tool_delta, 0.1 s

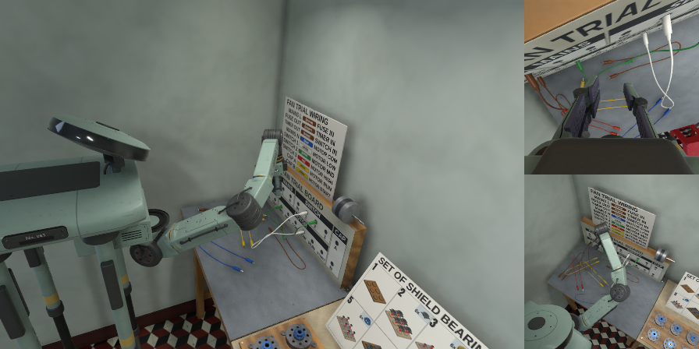R 110 653 1113, 16 99 1, 7 0 -100, 40. Base. Camera 867, 3 46 89, 100 -7 0

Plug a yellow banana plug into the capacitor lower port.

R470454506497498518500 B500500500
